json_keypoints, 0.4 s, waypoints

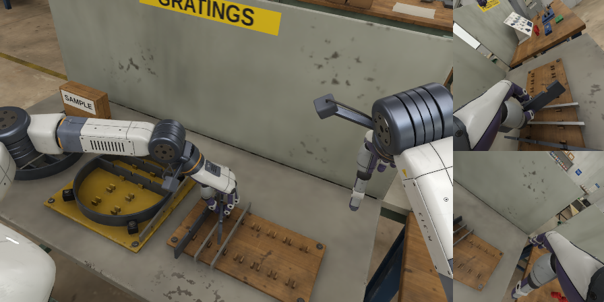R 557 -285 336, 0 0 -100, 100 0 0, 96, tips 15 -12 123, 21 106 124, 4 106 125, -13 107 122, -28 104 102. L 558 -20 110, 5 -7 -100, -42 90 -8, 1, tips 16 -41 123, 24 -57 125, 7 -57 125, -10 -43 56, -22 -42 51. Camera 56 -243 734, 71 31 -63, 45 -89 7
{"right": {"points": [556.7, -284.9, 456.1, 498.6, -284.8, 336.1, 614.6, -284.8, 336.1], "thumb": [14.9, -12.0, 123.1], "index": [21.1, 105.6, 124.2], "middle": [3.9, 106.3, 125.3], "ring": [-12.6, 106.7, 121.6], "little": [-28.1, 104.4, 102.2]}, "left": {"points": [552.3, -11.3, 229.6, 553.8, -10.2, 109.2, 562.5, -29.0, 110.9], "thumb": [16.1, -41.3, 122.5], "index": [23.6, -57.0, 125.0], "middle": [6.7, -57.2, 124.7], "ring": [-9.9, -43.0, 55.7], "little": [-22.0, -42.0, 51.0]}}

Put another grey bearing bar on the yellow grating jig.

{"right": {"points": [556.1, -284.6, 456.0, 498.0, -284.6, 336.1, 614.0, -284.6, 336.0]}, "left": {"points": [522.0, 110.3, 230.2, 526.3, 110.5, 109.8, 541.6, 97.8, 112.0], "thumb": [17.6, -57.0, 115.6], "index": [21.9, -48.1, 121.6], "middle": [5.8, -48.4, 120.2], "ring": [-10.1, -42.9, 55.5], "little": [-21.6, -41.9, 51.3]}}
